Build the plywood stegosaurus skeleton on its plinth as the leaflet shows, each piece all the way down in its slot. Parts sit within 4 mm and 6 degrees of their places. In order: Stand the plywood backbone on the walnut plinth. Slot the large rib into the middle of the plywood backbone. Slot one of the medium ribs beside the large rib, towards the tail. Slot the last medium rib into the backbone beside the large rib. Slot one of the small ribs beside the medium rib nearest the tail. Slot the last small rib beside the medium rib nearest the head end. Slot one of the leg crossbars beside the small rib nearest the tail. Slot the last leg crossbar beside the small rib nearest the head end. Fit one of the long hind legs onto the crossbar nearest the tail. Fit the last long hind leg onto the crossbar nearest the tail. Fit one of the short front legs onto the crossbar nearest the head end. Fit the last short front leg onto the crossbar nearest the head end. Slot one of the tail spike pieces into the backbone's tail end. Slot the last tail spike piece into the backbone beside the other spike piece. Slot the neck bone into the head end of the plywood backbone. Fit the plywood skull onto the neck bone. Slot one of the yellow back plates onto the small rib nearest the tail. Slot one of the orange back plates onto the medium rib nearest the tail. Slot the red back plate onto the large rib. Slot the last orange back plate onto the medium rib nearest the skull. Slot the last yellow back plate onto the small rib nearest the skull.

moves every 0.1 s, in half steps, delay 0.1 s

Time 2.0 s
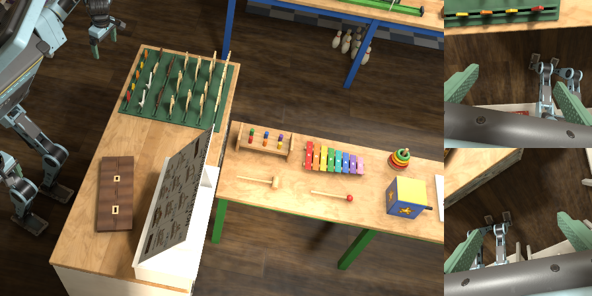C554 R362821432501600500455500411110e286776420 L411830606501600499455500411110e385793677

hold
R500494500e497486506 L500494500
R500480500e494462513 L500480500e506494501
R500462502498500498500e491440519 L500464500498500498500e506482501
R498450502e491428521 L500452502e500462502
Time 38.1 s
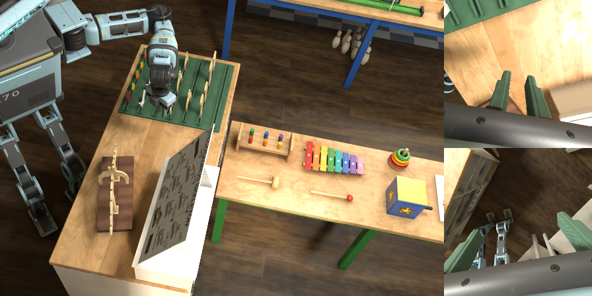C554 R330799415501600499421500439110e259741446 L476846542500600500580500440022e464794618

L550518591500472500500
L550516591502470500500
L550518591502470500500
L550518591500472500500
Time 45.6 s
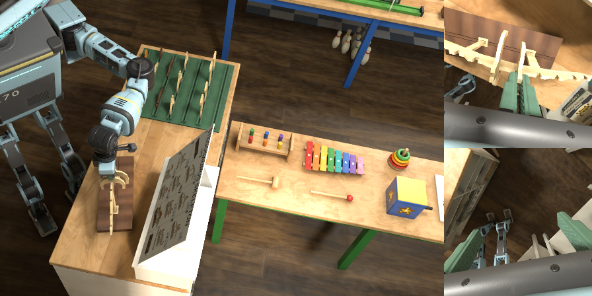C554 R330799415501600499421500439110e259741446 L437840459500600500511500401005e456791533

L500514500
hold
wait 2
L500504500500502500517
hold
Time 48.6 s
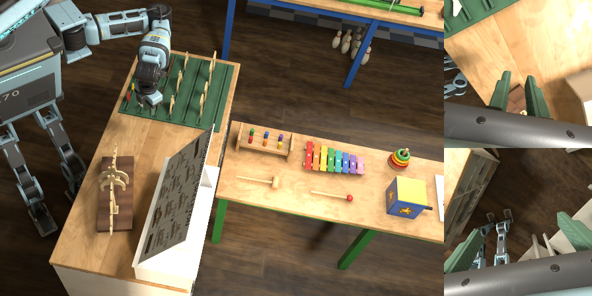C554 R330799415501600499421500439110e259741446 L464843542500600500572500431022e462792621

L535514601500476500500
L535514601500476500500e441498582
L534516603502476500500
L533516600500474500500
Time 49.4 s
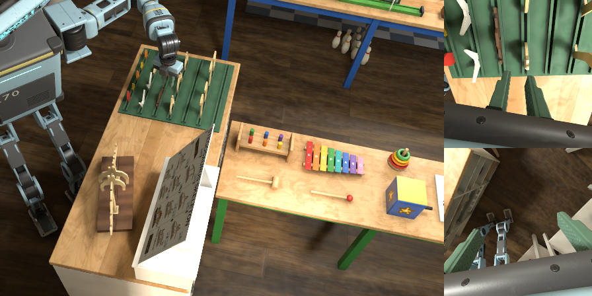C554 R330799415501600499421500439110e259741446 L479850587500600499593500462022e435791652

L533516596500476500500e455498527
L530514590500478500500e462498522
L525518575502482498500e473500514
L518520551502488498500
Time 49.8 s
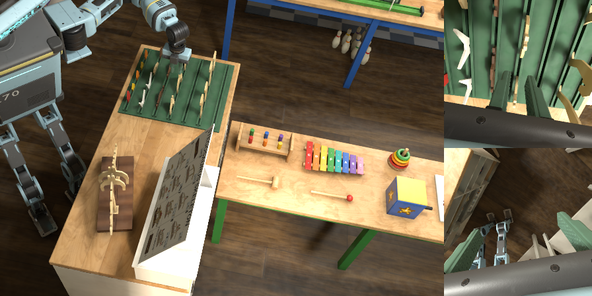C554 R330799415501600499421500439110e259741446 L486854608500600499598500479022e427791656

L509524530500492500500
L504526511
L500522502
hold
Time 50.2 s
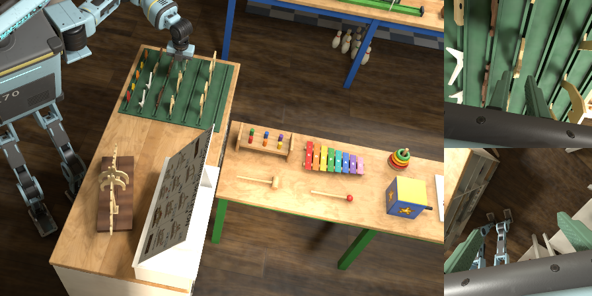C554 R330799415501600499421500439110e259741446 L488859613500600500599500484022e426791657

hold
hold
hold
L502510502
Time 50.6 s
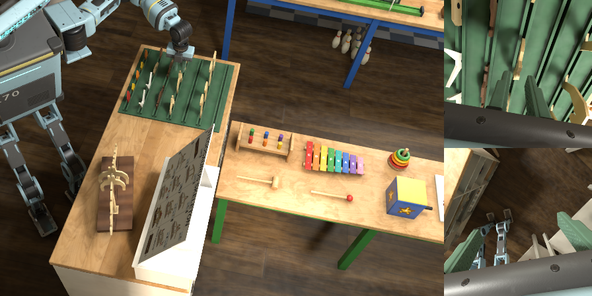C554 R330799415501600499421500439110e259741446 L488860613500600500599500484022e426791657

L502520502
L502528502
L500530500
L500526500
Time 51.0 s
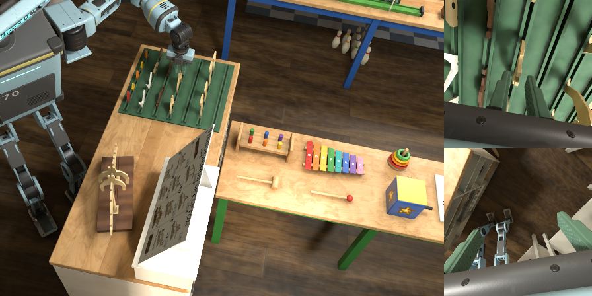C554 R330799415501600499421500439110e259741446 L488865613500600500599500484022e427791656

L500520500
hold
L500502500
hold
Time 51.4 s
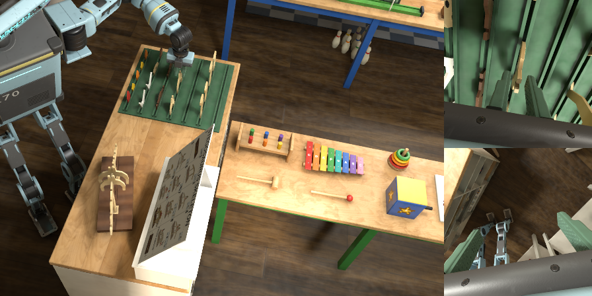C554 R330799415501600499421500439110e259741446 L488868613500600500599500484022e428791656

L500500500500500500478
hold
hold
hold
hold
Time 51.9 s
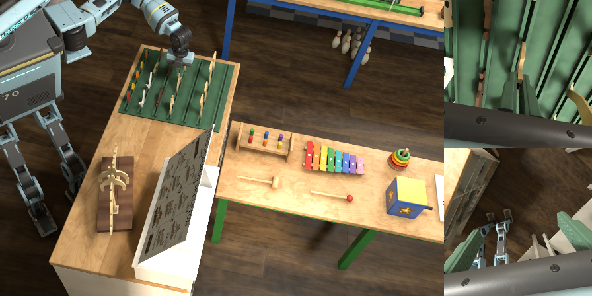C554 R330799415501600499421500439110e259741446 L488868613500600500599500484005e428791656

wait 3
L500484500e495504503
L498468498e491504505
L496464489500504500500
L490466474500508500500
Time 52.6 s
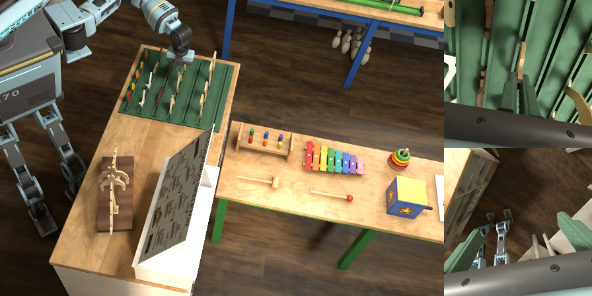C554 R330799415500600499421500439110e259741446 L488863613500600500599500483005e427791656

L480464446500514500500
L470466422500520500500
L465470412500524500500e531504483
L464472407500526500500e538506478
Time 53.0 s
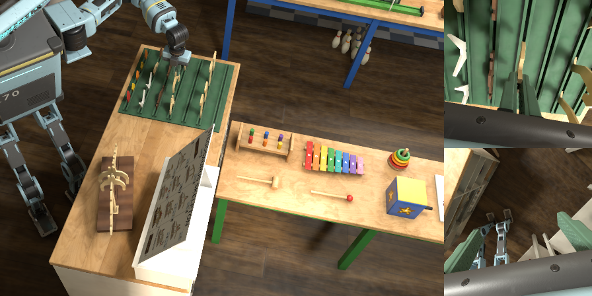C554 R330799415500600499421500439110e259741446 L483856600501600500596499471005e431791654

L464472405500526500500e547504469
L462472405500526502500e552504464
L462470405500526502500e558506456
L462472407500526502500
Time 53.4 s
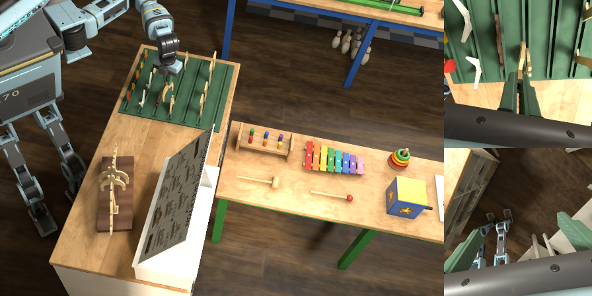C554 R330799415500600499421500439110e259741446 L475850579500600500588500453005e442792646

L464472405500524500500
L462474405500524500500
L462474405500526500500
L464474407498526500500
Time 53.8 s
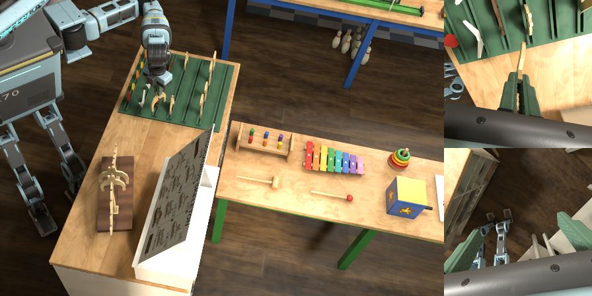C554 R330799415500600499421500439110e259741446 L466843558500600501577500437005e456791631

L464472407498526502500
L462472405500526502500
L462474405500526500500
L464474405500526500500
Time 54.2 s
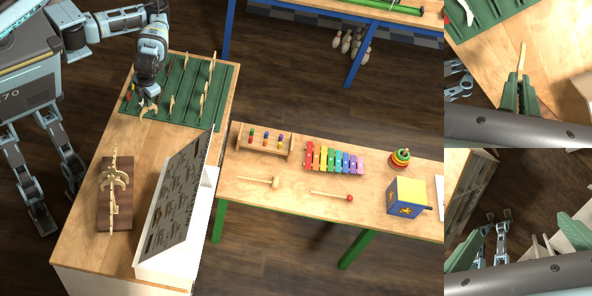C554 R330799415500600499421500439110e259741446 L458837537500600500563500422005e467791610

L464474405500526500500e529486393
L462474405498526500500
L462476405498526500500
L462476405500526500500
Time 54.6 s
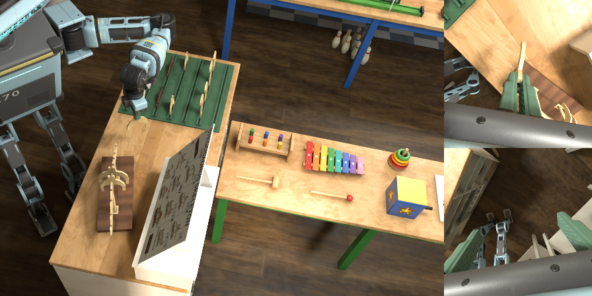C554 R330799415500600499421500439110e259741446 L450832516500600500546500411005e472788586

L463480403500526500500
L463484403498526500500e488484397
L463490403498526500500
L464496407500526500500
